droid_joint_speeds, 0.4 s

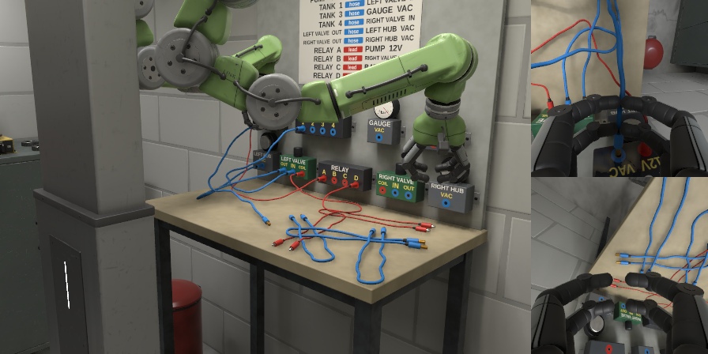R joints 49 -30 83 58 155 135 -36, 404 -417 180, 33 24 -91, -58 82 0, 13, tips 18 -15 130, 18 14 130, -18 15 130, -18 -14 130. L joints 5 14 58 37 40 -139 -47, 587 292 200, 0 21 -98, 2 98 21, 0, tips 19 9 130, 18 -6 131, -18 -9 130, -18 8 130. Torso joints 820. Base. Camera -517 -888 395, 68 70 -21, 72 -70 0

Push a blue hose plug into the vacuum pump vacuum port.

[0.00, 0.00, 0.00, 0.00, 0.00, 0.00, 0.00, 0.89, 0.000, 0.000, 0.000, 0.000, 0.000, 0.000, 0.000, 0.000, 0.000, 0.000, 0.000, 0.000, 0.00, -0.02, 0.03, 0.00, 0.02, -0.03, 0.01, 1.00, 0.000, -0.003, -0.003, 0.000, 0.003, -0.003, 0.000, 0.003, -0.003, 0.000, -0.003, -0.003, 0.000, 0.000, 0.000, 0.000]
